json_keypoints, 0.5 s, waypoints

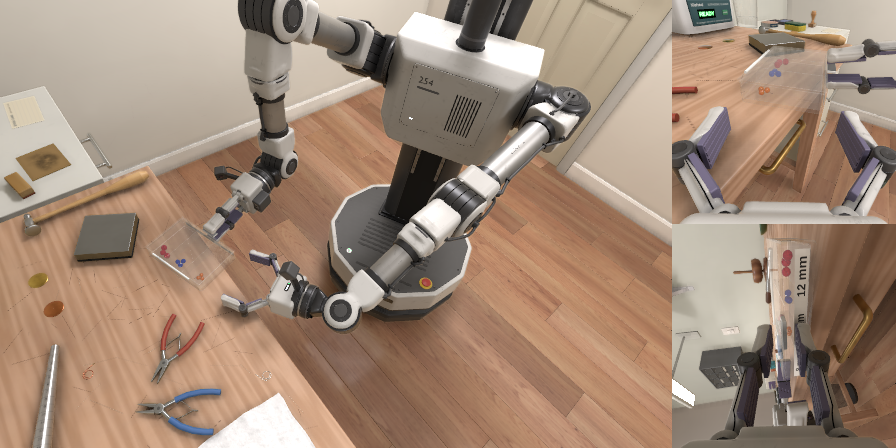R 643 -329 30, 97 -15 -17, -17 2 -99, 22. L 708 -234 16, 7 -100 -7, -100 -7 0, 96. Camera 1018 47 694, -60 -19 -78, -41 91 10
{"right": {"points": [525.8, -311.1, 50.2, 646.3, -329.2, 50.4, 639.3, -328.4, 9.3]}, "left": {"points": [699.5, -114.9, 24.6, 649.7, -238.3, 16.2, 765.4, -230.5, 16.4]}}

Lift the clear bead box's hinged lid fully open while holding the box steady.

{"right": {"points": [525.8, -311.0, 50.8, 646.2, -329.2, 50.2, 639.0, -327.9, 9.1]}, "left": {"points": [699.2, -114.9, 24.6, 649.9, -238.4, 15.5, 765.6, -230.1, 16.5]}}
